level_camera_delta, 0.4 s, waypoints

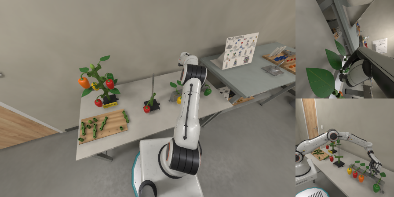R 480 668 678, 22 83 -51, 94 -5 33, 7, tips 22 46 177, 22 87 178, 9 62 105, -14 57 94, -30 55 84. Base. Camera 802, 0 80 60, 100 0 0

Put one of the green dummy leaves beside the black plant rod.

R500500500500500500493t500505500i501493500m500500500r500500500l500500500
